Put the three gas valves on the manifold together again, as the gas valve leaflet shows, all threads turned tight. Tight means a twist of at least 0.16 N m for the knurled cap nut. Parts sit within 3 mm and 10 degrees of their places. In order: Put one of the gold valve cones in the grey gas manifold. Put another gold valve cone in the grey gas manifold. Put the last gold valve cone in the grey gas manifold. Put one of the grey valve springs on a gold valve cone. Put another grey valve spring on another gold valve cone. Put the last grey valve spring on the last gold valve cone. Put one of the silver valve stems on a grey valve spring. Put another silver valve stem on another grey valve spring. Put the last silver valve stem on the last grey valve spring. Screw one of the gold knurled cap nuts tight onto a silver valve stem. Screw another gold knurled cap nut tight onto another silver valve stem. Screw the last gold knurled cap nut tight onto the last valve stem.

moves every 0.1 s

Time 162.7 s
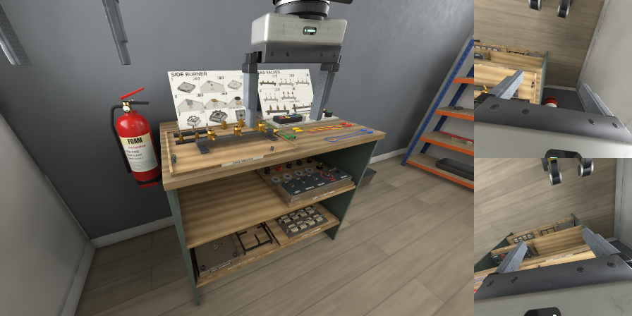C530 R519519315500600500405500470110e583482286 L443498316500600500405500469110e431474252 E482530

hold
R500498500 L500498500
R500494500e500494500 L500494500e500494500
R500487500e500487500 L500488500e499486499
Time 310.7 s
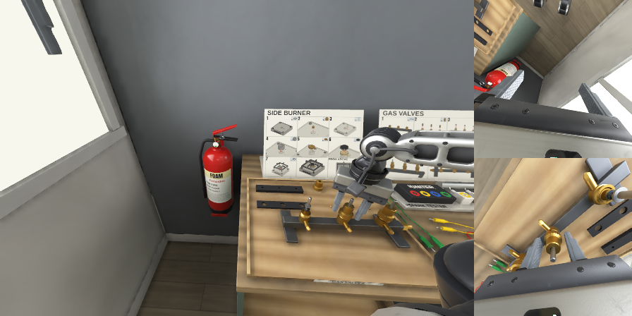C532 R577594328500600500412500547044e618520272 L427498305500600500412500453110e428473239 E471532

R500501500500450500500
R500501500500462500500
R500501500500475500500
R500501500500488500500
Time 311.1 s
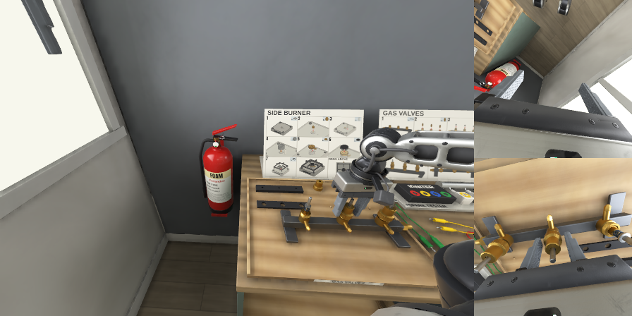C532 R577594328500600500400500498044e618520272 L428498305500600500412500453110e428473239 E471532

hold
hold
R500500500500500500480
hold
hold
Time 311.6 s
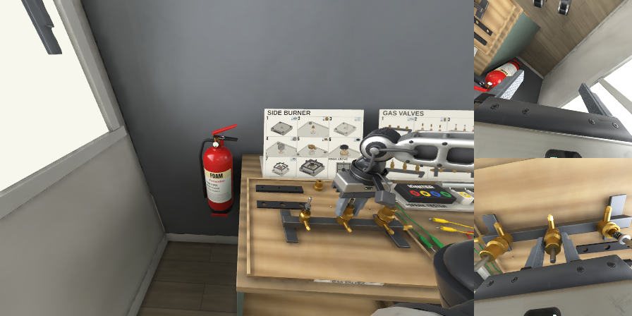C532 R577594328500600500400500497033e618520272 L428498305500600500412500453110e428473239 E471532

hold
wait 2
R500500500500522500500
R500500500500543500500
R500500500499550500500e500501501
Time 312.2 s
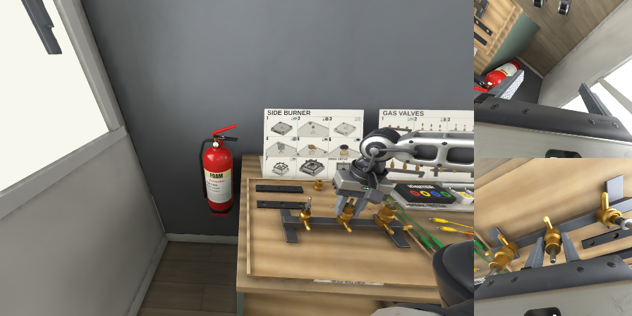C532 R577594328500600500404500529033e618520272 L428498305500600500412500453110e428473239 E471532

R500500500499551500500
R500500500500552500500
R500500500500552500500
R500500500500551500500e500502500
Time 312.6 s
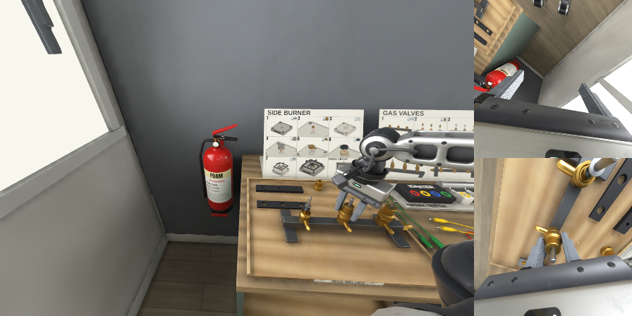C532 R577594328500600500453500588033e618519272 L428497305500600500412500453110e428473239 E471532

R500500500500551500500
R500500500500551500500
R500500500500551500500
R500500500500551500500
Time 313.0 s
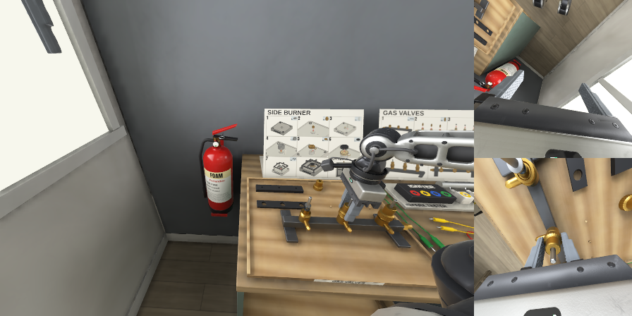C532 R577594328500600500528500596033e617519272 L428497305500600500412500453110e428473240 E471532

R500500500500552500500e500503501
R500500500500552500500
R500500500500551500500
R500500500500551500500
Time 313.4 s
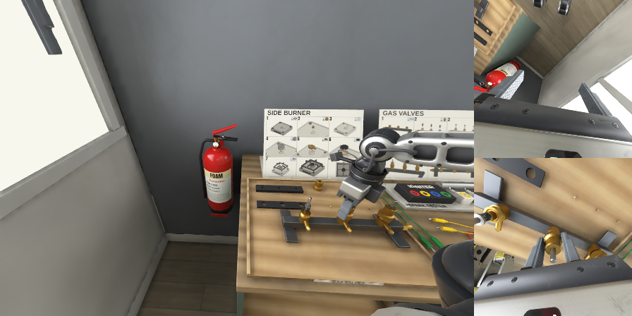C532 R577594328500600500588500548033e618519272 L428498305500600500412500453110e428473239 E471532

R500500500500551500500
R500500500500551500500
R500500500500552500500
R500500500500552500500e501502499
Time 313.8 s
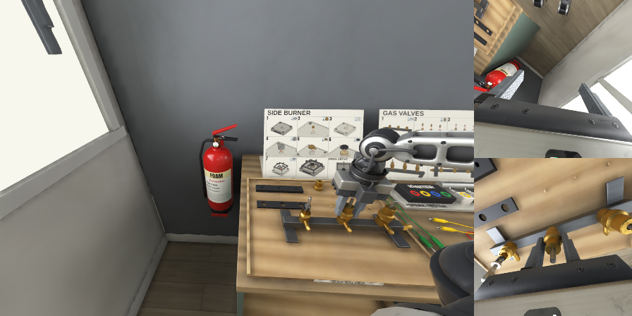C532 R577594328500600500596500472033e617518272 L428498305500600500412500453110e428473239 E471532

R500500500500550500500
R500500500500546500500
R500500500500542500500
R500500500500540500500
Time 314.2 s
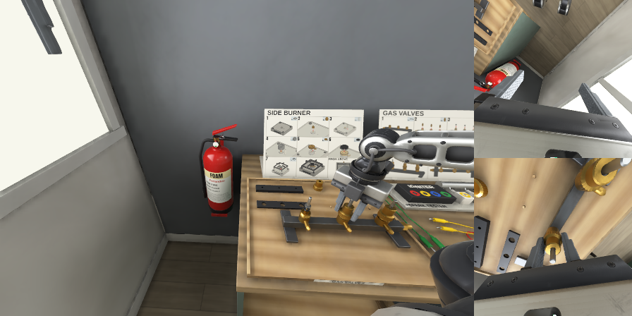C532 R577594328500600500562500421033e617518272 L428498305500600500412500453110e428473239 E471532

R500500500500540500500
R500500500500541500500
R500500500500540500500e501502499
R500500500500539500500
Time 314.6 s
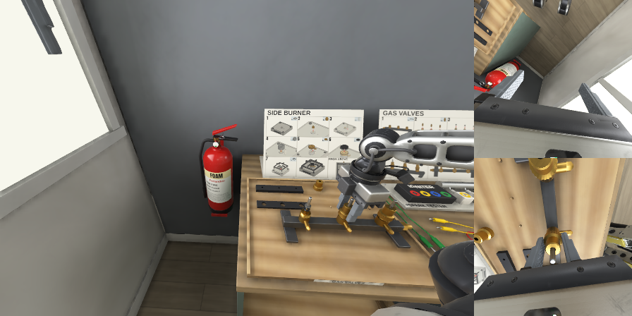C532 R577594328500600500506500400033e617518272 L428498305500600500412500453110e428473239 E471532

R500500500500539500500
R500500500500532500500
R500500500500523500500
R500500500500513500500
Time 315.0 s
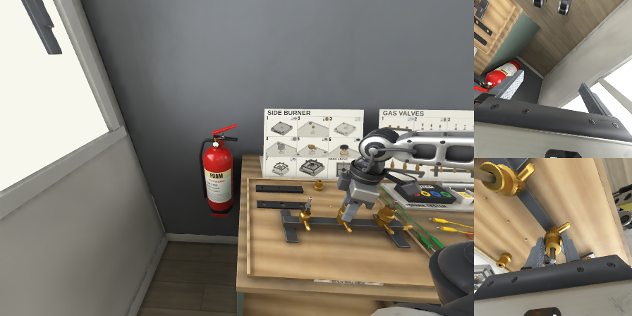C532 R577594328500600500454500411033e617518272 L428498305500600500412500453110e428473239 E471532

hold
hold
R500500500500501500514
hold
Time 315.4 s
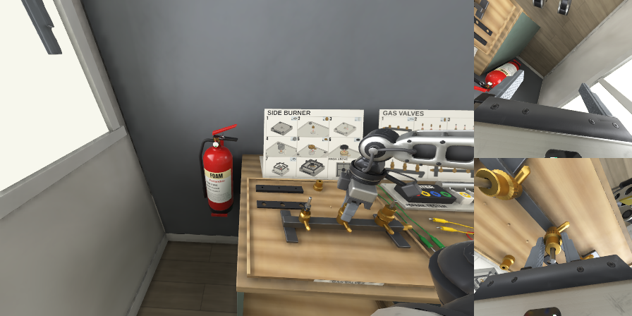C532 R577594328500600500451500413034e617518273 L428498305500600500412500453110e428473239 E471532

hold
hold
hold
hold
R500493500
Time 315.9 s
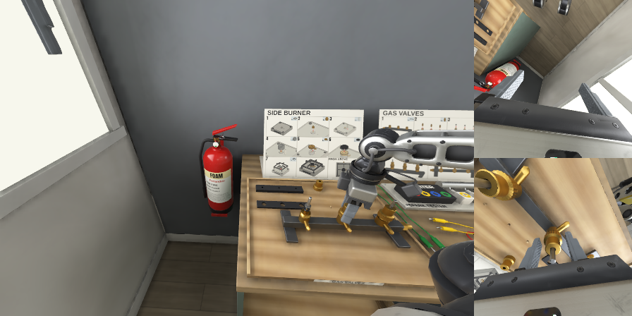C532 R577594328500600500450500413047e617518273 L428498305500600500412500453110e428473239 E471532

R500483500500498500500
R500471502500489500500
R500462504500478500500
R501459509500469500500e501506501
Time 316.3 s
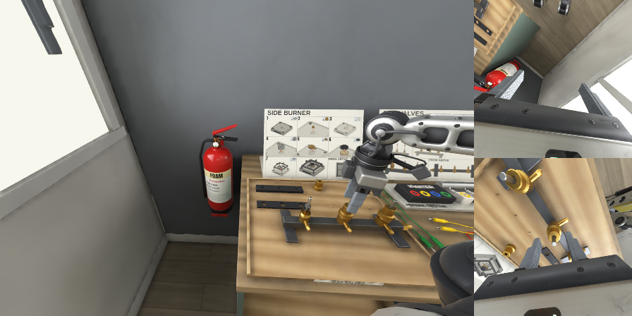C532 R577582329500600500466500406047e617517270 L428498305500600500412500453110e428473239 E471532

R501462515500463500500e500511510
R502472522500460500500e497513519
R502484529500459500494
R502499536500460500500
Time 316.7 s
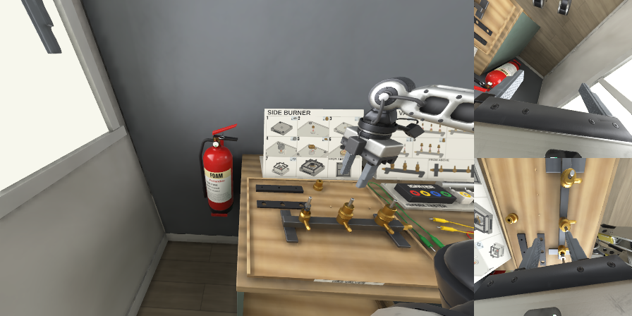C532 R577569338500600500524500403046e616522278 L428497305500600500412500453110e428473240 E471532

R503511541500460500500
R503522542500460499500
R503530541501460499500
R503536539501459500500
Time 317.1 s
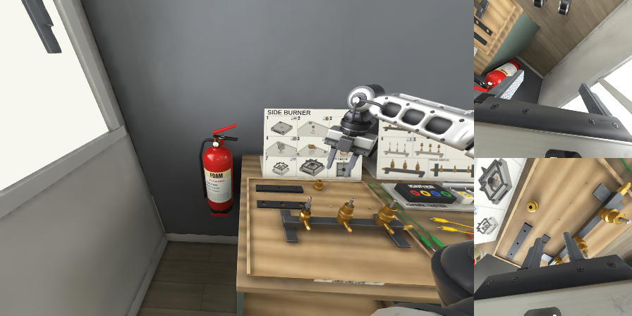C532 R579578356500600499576500435041e611532292 L428497305500600500412500453110e428473240 E471532

R503538537501459500500
R502538533501460500500
R502535527501462499500
R502528519501475499500
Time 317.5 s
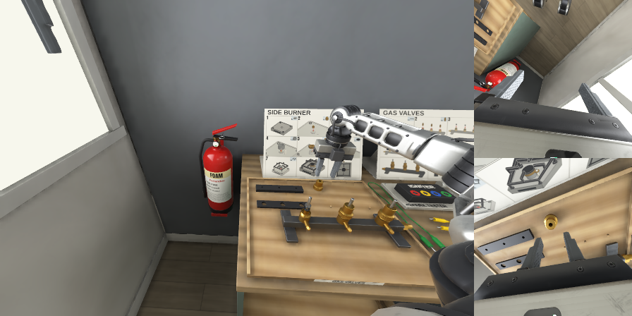C532 R580594370499600499599501489041e603541302 L428497305500600500412500453110e428473239 E471532

R501519511501489499500
R501509505
R500503501
hold
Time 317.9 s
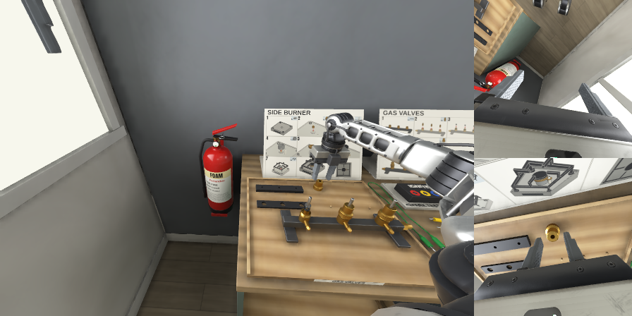C532 R580599373500600500600500499041e601544304 L428497305500600500412500453110e428473240 E471532

hold
hold
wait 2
R500505500
R500510500
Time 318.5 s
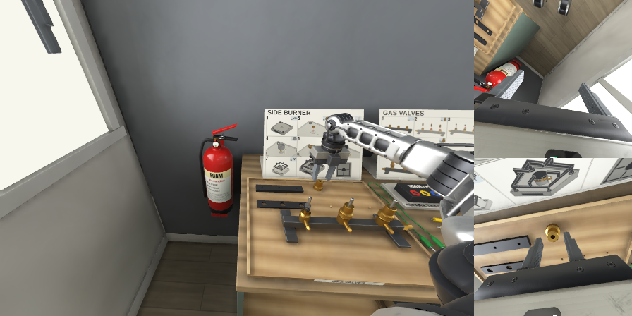C532 R580600373500600500600500499041e601544304 L428497305500600500412500453110e428473240 E471532

R500514500
R500515500
R500512500
R500507500
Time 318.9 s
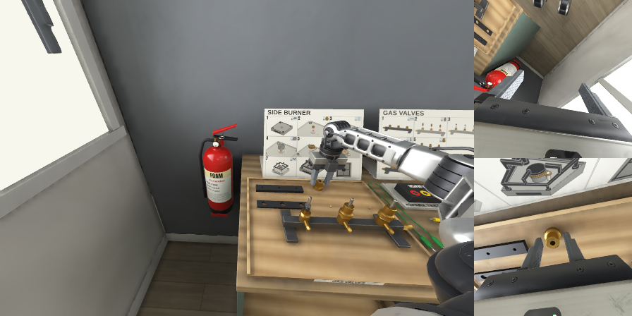C532 R580605373500600500600500499041e600545304 L428497305500600500412500453110e428473240 E471532

R500503501
hold
hold
R499500499500500501478
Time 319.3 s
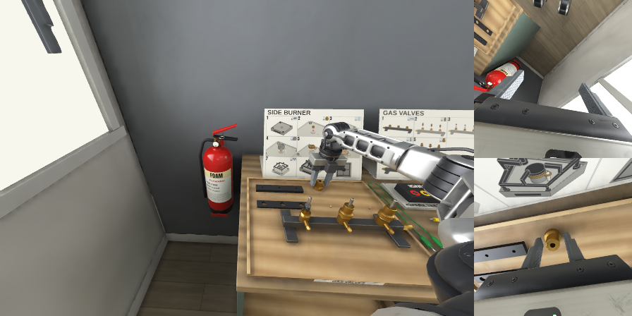C532 R580606373500600500600500499041e600546304 L428497305500600500412500453110e428473240 E471532

hold
hold
hold
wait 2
R500495500500493500500
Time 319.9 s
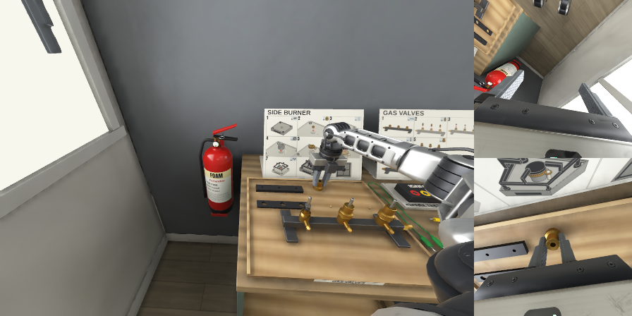C532 R580606373499600500600501499024e600546304 L428497305500600500412500453110e428473240 E471532

R499489499500484500500
R496482494500469500500
R492477488500454500500
R487473480500448500500
